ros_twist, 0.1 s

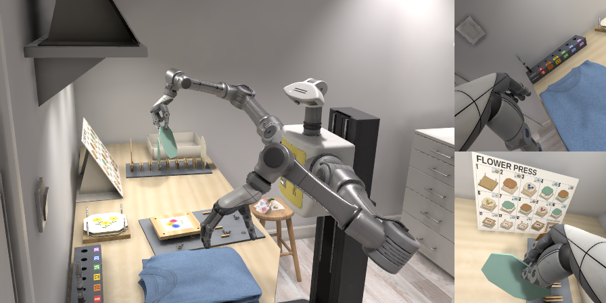R 518 -550 259, -20 31 -93, 85 -42 -32, 0, tips 17 43 134, 26 58 135, 7 57 135, -11 44 63. L 490 463 230, 0 0 -100, -100 0 0, 104, tips 9 10 133, 25 -112 135, 7 -113 135, -11 -113 131. Base. Camera 776 1434 772, -26 -92 -30, -96 26 2

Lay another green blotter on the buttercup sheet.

right_twist: {linear: {x: 0.130, y: 0.182, z: -0.053}, angular: {x: 0.29, y: 0.25, z: -0.44}}
right_gripper: {position: 0.000}
right_thumb: {thumb_x: 0.000, thumb_y: 0.000, thumb_z: 0.000}
right_index: {index_x: 0.000, index_y: 0.000, index_z: 0.000}
right_middle: {middle_x: 0.000, middle_y: 0.000, middle_z: 0.000}
right_ring: {ring_x: 0.000, ring_y: 0.000, ring_z: 0.000}
left_twist: {linear: {x: 0.000, y: 0.000, z: 0.000}, angular: {x: 0.00, y: 0.00, z: 0.00}}
left_gripper: {position: 0.104}
left_thumb: {thumb_x: 0.000, thumb_y: 0.000, thumb_z: 0.000}
left_index: {index_x: 0.000, index_y: 0.000, index_z: 0.000}
left_middle: {middle_x: 0.000, middle_y: 0.000, middle_z: 0.000}
left_ring: {ring_x: 0.000, ring_y: 0.000, ring_z: 0.000}
cmd_vel: {linear: {x: 0.000, y: 0.000}, angular: {z: 0.00}}
